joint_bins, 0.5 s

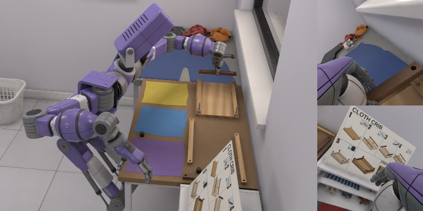R joints 118 119 -70 123 97 -67 6, 336 -466 203, 0 0 -100, 100 0 0, 96, tips 15 -12 123, 21 106 124, 4 106 125, -13 107 122. L joints 94 84 -63 87 49 -101 103, 411 630 107, -1 5 -100, 24 -97 -5, 20, tips 15 -28 125, 24 -63 126, 7 -63 126, -10 -40 64. Torso joints 367. Base. Camera 766 -1519 1209, -26 80 -53, 94 33 3

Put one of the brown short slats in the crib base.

128 128 128 128 128 128 128 255 128 128 128 128 128 128 128 128 128 128 128 128 128 128 130 117 138 132 121 12 128 128 128 128 128 128 128 128 128 128 128 128 128 128 128 128
